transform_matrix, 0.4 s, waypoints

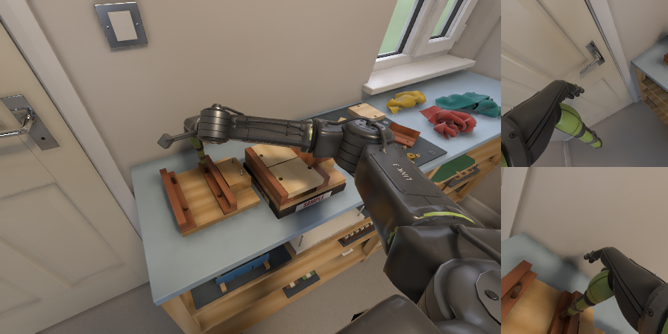R 644 -133 96, 29 0 -96, 96 3 29, 96, tips 15 -12 123, 24 106 124, 6 106 125, -10 40 66, -21 39 59. L 479 331 318, 0 -1 -100, -100 0 0, 96, tips 15 12 123, 21 -106 124, 4 -106 125, -13 -107 122, -28 -104 102. Base. Camera 97 -36 514, 65 -33 -69, -45 -89 0
right matrix: -0.027 0.956 0.292 0.644 1.000 0.028 0.002 -0.133 -0.006 0.292 -0.956 0.096; gripper: 0.096; thumb: 0.015 -0.012 0.123; index: 0.024 0.106 0.124; middle: 0.006 0.106 0.125; ring: -0.010 0.040 0.066; little: -0.021 0.039 0.059
left matrix: -0.003 -1.000 -0.004 0.479 -1.000 0.003 -0.005 0.331 0.005 0.004 -1.000 0.318; gripper: 0.096; thumb: 0.015 0.012 0.123; index: 0.021 -0.106 0.124; middle: 0.004 -0.106 0.125; ring: -0.013 -0.107 0.122; little: -0.028 -0.104 0.102
base: 0.000 0.000 0.000

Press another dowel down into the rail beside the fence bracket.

right matrix: -0.027 0.956 0.292 0.643 1.000 0.028 0.002 -0.133 -0.006 0.292 -0.956 0.088; middle: 0.006 0.107 0.125
left matrix: -0.003 -1.000 -0.004 0.479 -1.000 0.003 -0.005 0.331 0.005 0.004 -1.000 0.317; thumb: 0.015 0.011 0.123
